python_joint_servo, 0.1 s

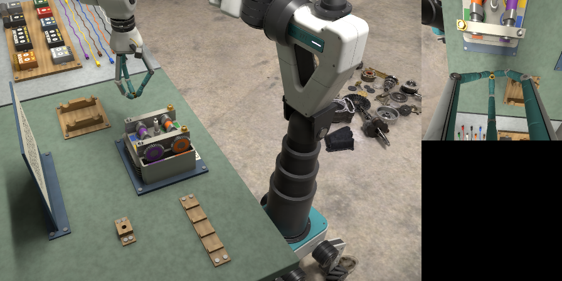R joints 103 72 -87 115 -83 100 -104, 417 -301 126, 0 -1 -100, 84 -54 0, 9, tips 0 -10 199, 10 6 199, -10 6 199. Torso joints 320. Camera 760 571 777, -42 -60 -68, -82 57 0
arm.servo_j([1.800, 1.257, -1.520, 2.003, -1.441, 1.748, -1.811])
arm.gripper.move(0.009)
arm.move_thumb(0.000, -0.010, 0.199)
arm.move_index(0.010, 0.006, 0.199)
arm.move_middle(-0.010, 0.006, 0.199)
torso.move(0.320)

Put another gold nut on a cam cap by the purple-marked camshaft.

arm.servo_j([1.800, 1.115, -1.480, 1.926, -1.418, 1.770, -2.254])
arm.gripper.move(0.000)
arm.move_thumb(0.000, 0.000, 0.195)
arm.move_index(-0.004, -0.002, 0.193)
arm.move_middle(0.002, -0.002, 0.194)
